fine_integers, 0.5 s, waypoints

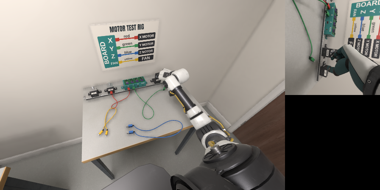R 567 -519 107, 39 -60 -70, 83 56 -1, 13, tips 15 27 124, 15 67 125, 6 43 74, -10 40 66, -21 39 60. Base. Head -29 45. Camera 79 -45 631, 60 -35 -72, -49 -87 1
56704,-51945,10702,11236,21157,-4900,1319,1493,2686,12437,1546,6666,12550,609,4344,7439,-989,3981,6575,-2141,3919,5990,0,0,0,-5123,7767

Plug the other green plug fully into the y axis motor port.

56177,-52014,1343,10496,21396,-4421,1357,1487,2734,12423,1536,6631,12546,570,4361,7396,-990,3980,6577,-2119,3922,6002,-2,-5,0,-5125,7767
